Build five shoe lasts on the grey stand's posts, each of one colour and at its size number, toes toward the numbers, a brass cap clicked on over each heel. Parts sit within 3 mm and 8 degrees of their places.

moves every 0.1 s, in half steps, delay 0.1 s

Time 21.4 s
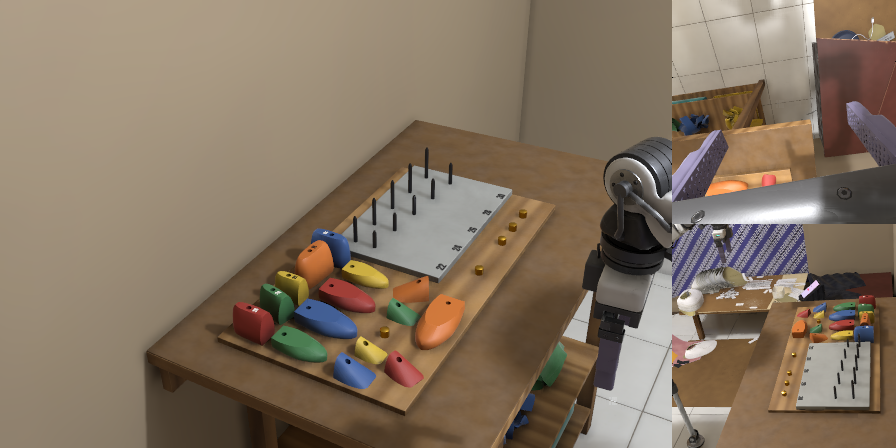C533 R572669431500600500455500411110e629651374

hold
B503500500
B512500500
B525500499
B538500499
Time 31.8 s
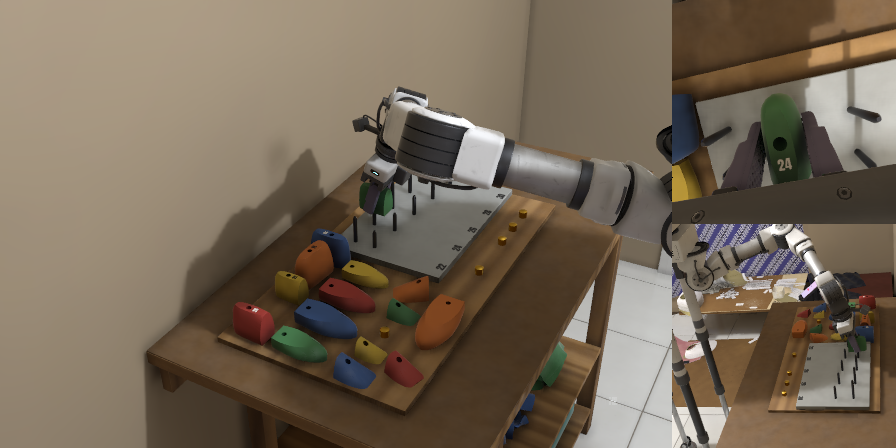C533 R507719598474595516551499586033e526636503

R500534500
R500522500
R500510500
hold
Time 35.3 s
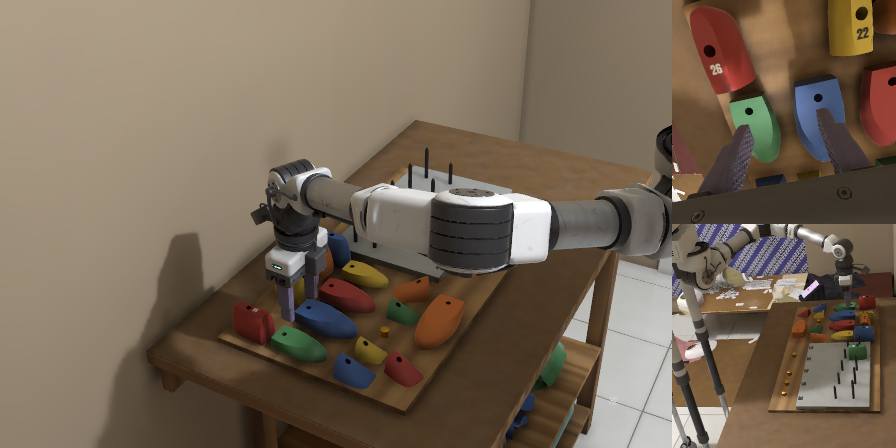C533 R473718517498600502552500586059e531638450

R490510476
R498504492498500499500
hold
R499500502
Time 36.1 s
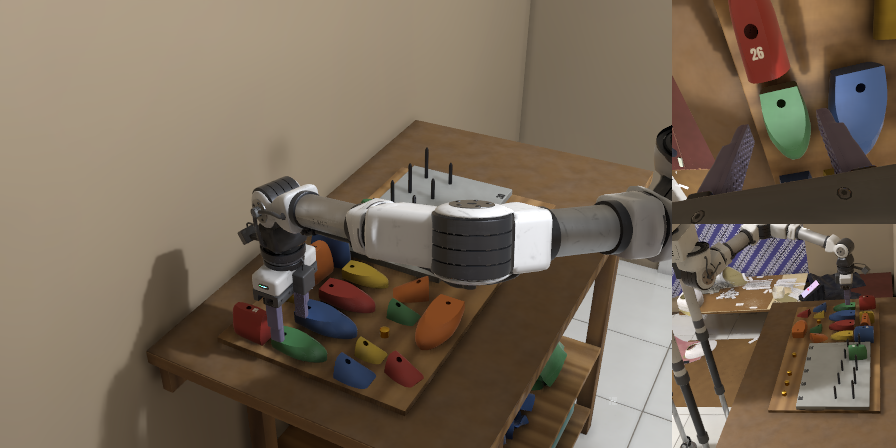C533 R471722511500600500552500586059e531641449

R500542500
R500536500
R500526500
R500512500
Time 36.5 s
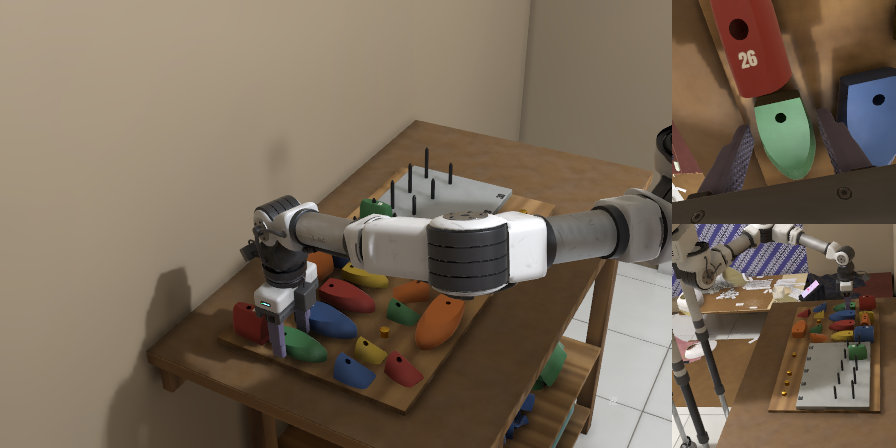C533 R470730511500600500552500586059e530645449

hold
hold
R500500500500500500477
hold
hold
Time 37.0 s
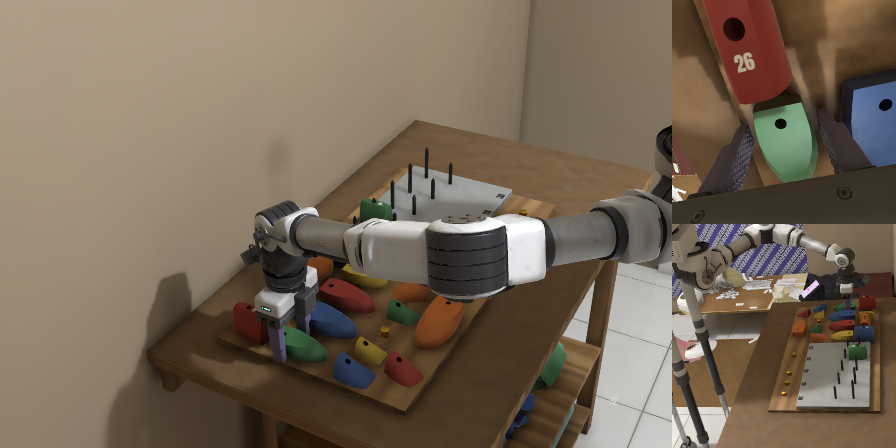C533 R470732511500600500552500586059e530646449

hold
hold
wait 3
R500478500
R503456504
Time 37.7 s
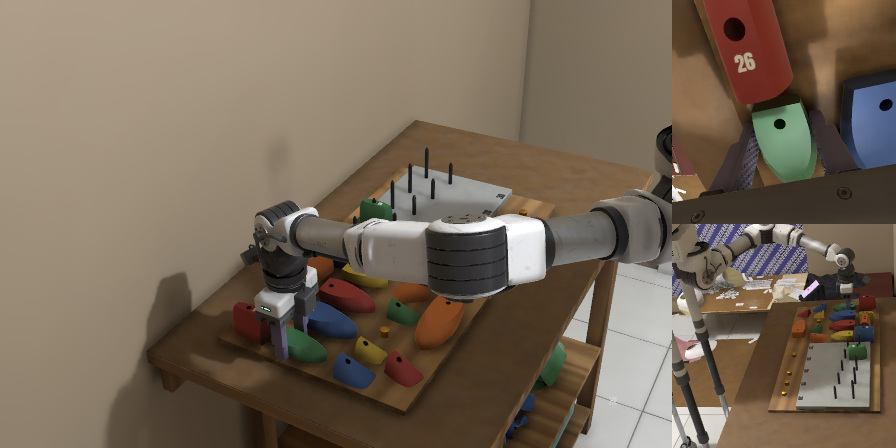C533 R470732511500600500552500586046e530646449

R513444521
R527446542
R542454565
R554464580
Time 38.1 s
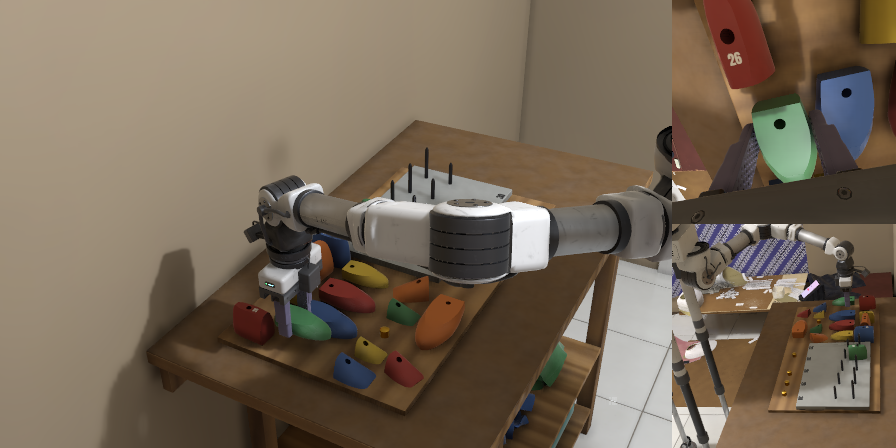C533 R473721516500600500552500586046e531640450

R558474590
R557480591
R558484590
R559488590
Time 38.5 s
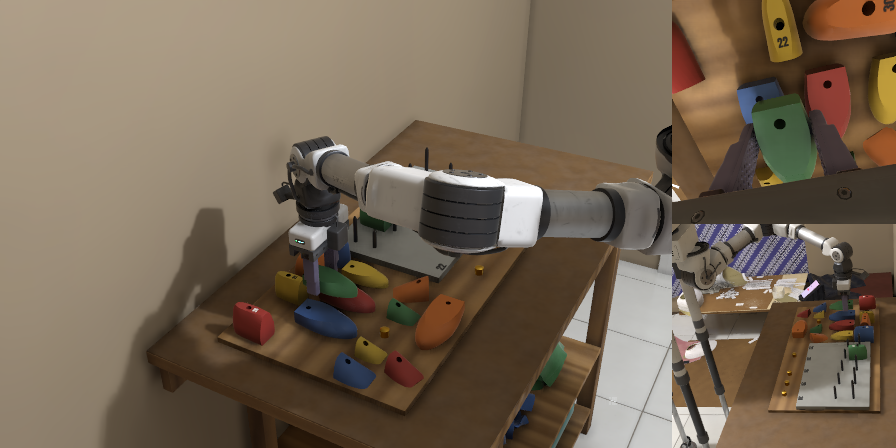C533 R485715534500600500552500586046e529635459

R559490590
R559490590
R559492590
R558494592
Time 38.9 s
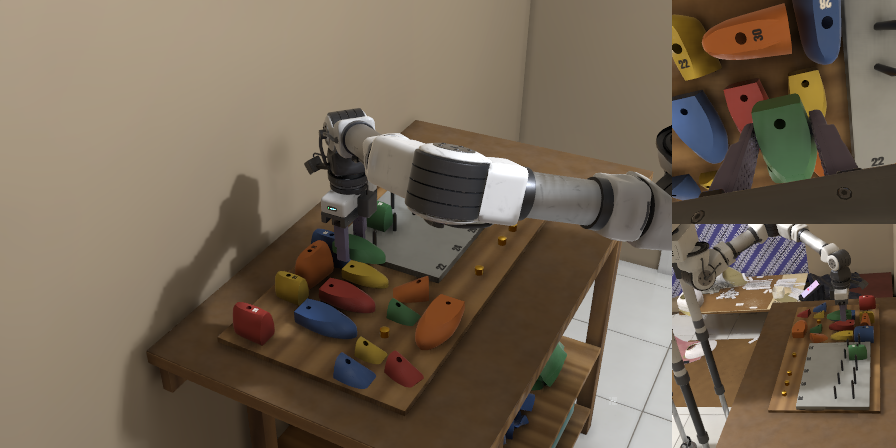C533 R498713554500600500552500586046e526633472

R558498592
R559500590
R558500590
R555502586
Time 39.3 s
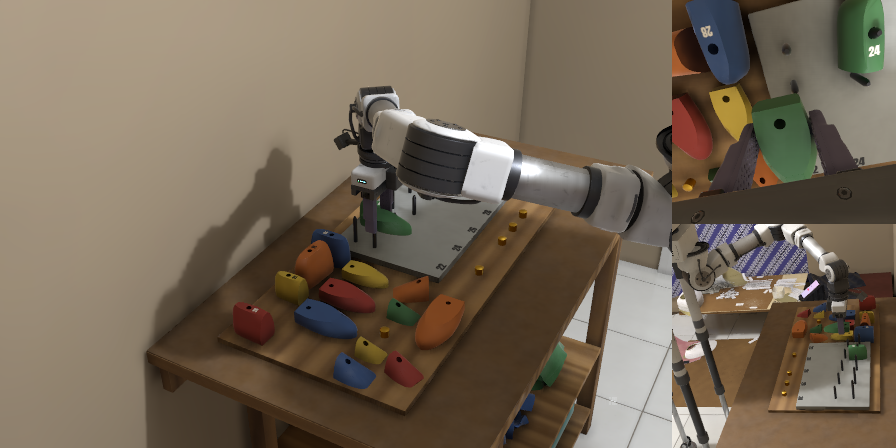C533 R510712574500600500552500586046e525633488

R543508567
R528510543
R513506521
hold
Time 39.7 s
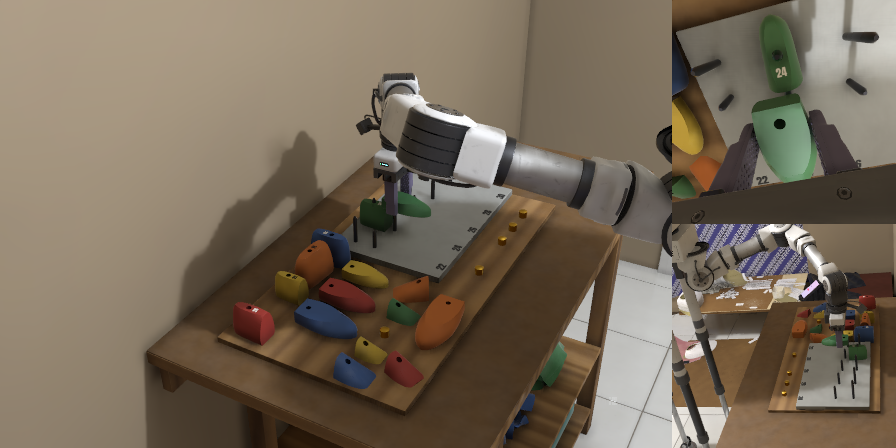C533 R520713589500600500552500586046e526634502

R502500501
hold
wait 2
R501506498500502500500
R501516498
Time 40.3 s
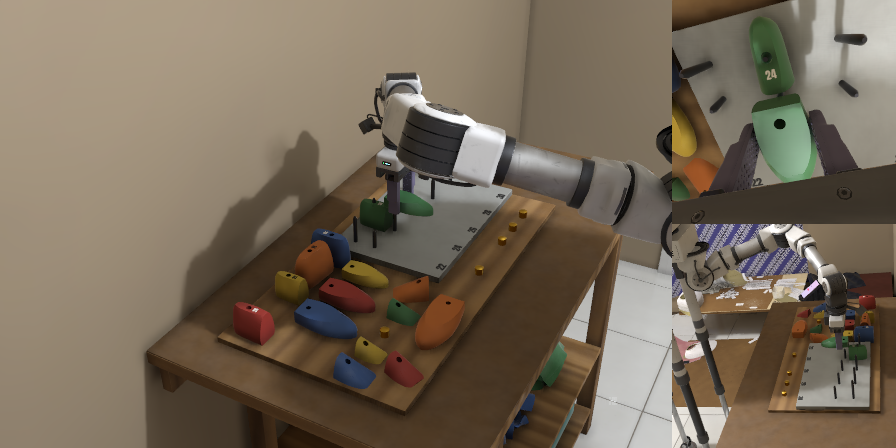C533 R520714590500600500552500586046e526635503

R500520500
R499518502
R499518502
R500520500
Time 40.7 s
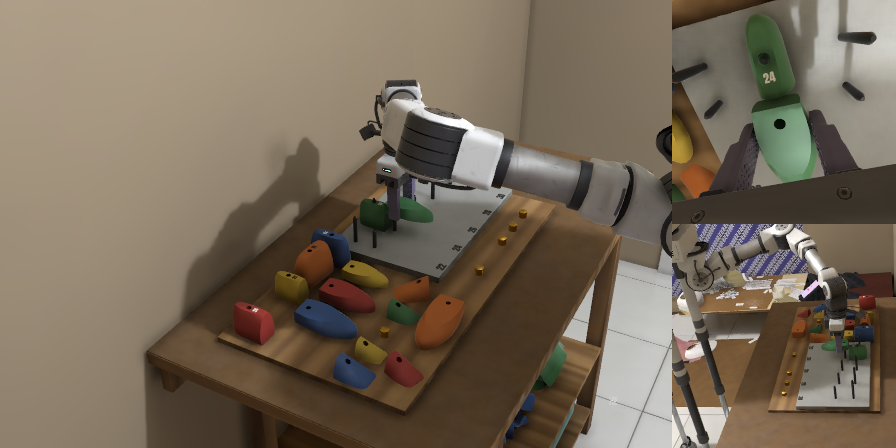C533 R520717590500600500552500585046e526637503

R500526500
R500532500
R500536500
R500532500
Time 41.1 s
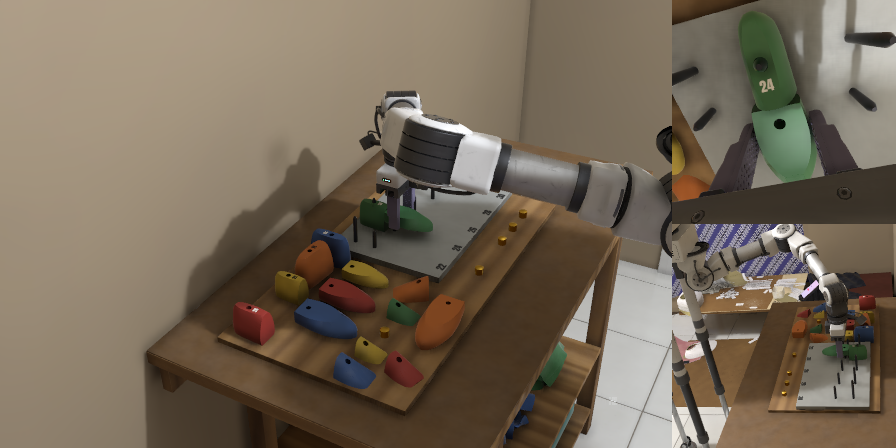C533 R520723590500600500552500585046e525640504

R500522500
R500510500
R500504500
hold
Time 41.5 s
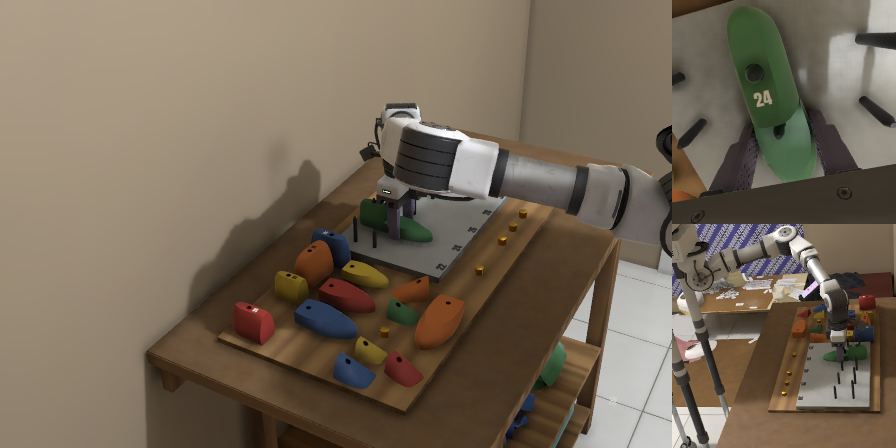C533 R520728590500600500552500585046e525642505

hold
R500502500500500500514
R500502500500500500511
hold
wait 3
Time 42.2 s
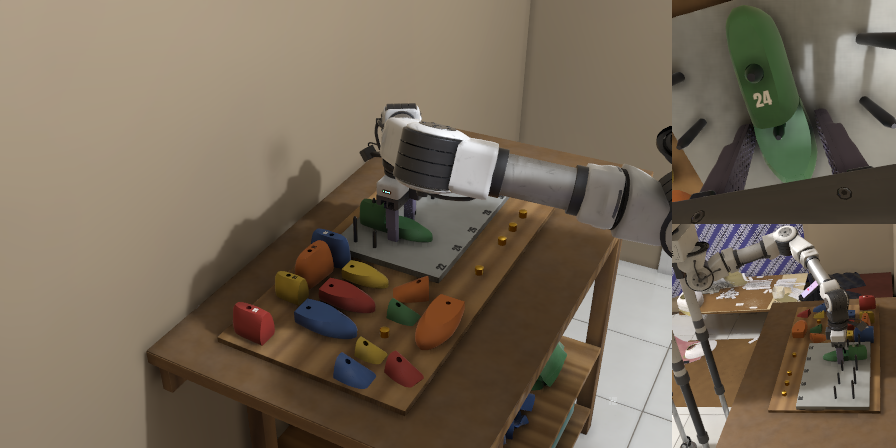C533 R520728590500600500552500585057e525642505

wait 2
R500476500
R499452497
R497440480
R495442456500500500488
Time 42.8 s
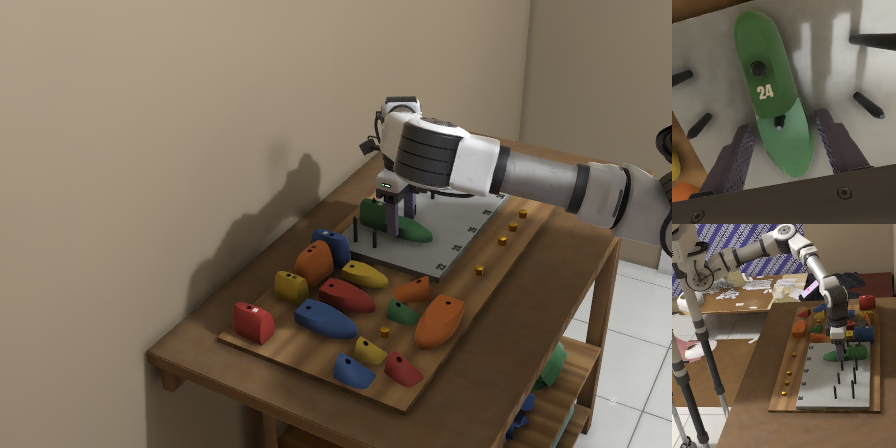C533 R520723590500600500552500585057e525640504

R486458426
R484476402
R484492390
R482502389
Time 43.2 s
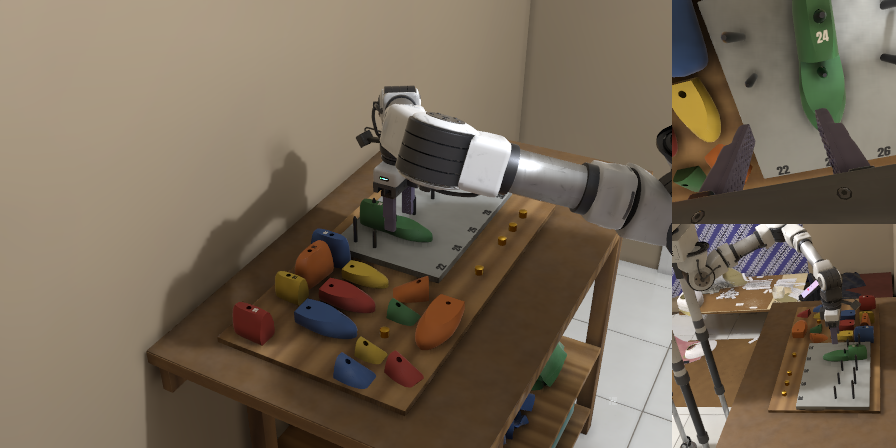C533 R518714575500600501552500585054e526632488

R481510391
R484514390
R483518392e517520400
R483522399e519530405
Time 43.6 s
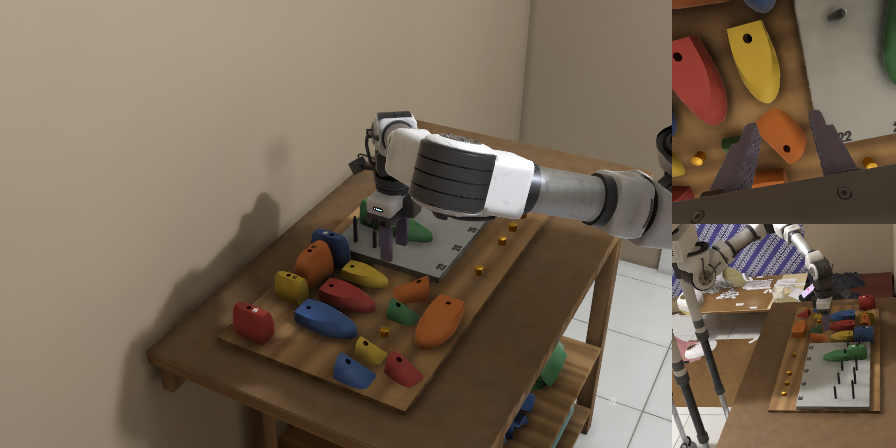C533 R515716551500600501552500585045e529629466

R488524420e518522430
R491522447
R496514475
hold
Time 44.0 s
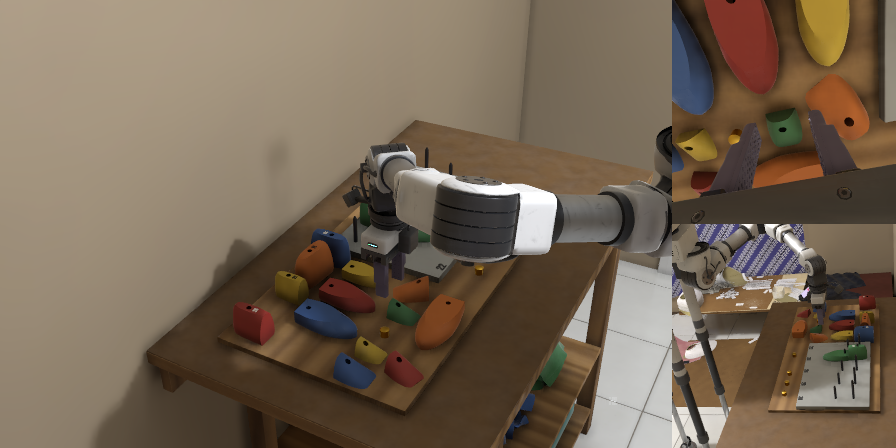C533 R512720533500600500552500585045e532634450

R500500500
hold
R500502500
R500512500500498500500
R500524500
